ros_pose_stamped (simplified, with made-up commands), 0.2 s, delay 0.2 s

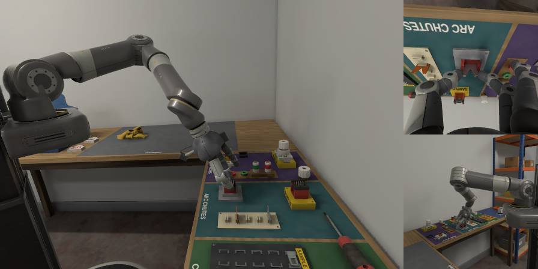R 489 -337 57, 32 -27 -91, 67 74 2, 32, tips 0 -30 176, 30 95 176, 0 26 178, -30 95 176. Base. Camera 71 -812 414, 54 78 -30, 80 -59 -8
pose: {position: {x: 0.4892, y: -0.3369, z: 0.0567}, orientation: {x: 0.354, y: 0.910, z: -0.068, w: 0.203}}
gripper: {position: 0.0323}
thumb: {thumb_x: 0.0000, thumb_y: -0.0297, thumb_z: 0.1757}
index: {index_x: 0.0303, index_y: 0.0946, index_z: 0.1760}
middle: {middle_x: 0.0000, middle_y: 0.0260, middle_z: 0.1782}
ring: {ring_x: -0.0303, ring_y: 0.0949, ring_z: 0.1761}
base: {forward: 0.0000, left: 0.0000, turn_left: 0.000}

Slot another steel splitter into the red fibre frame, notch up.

pose: {position: {x: 0.4892, y: -0.3368, z: 0.0566}, orientation: {x: 0.354, y: 0.910, z: -0.068, w: 0.203}}
gripper: {position: 0.0396}
thumb: {thumb_x: 0.0000, thumb_y: -0.0332, thumb_z: 0.1757}
index: {index_x: 0.0303, index_y: 0.0954, index_z: 0.1756}
middle: {middle_x: 0.0000, middle_y: 0.0296, middle_z: 0.1782}
ring: {ring_x: -0.0303, ring_y: 0.0957, ring_z: 0.1757}
base: {forward: 0.0001, left: 0.0000, turn_left: 0.000}
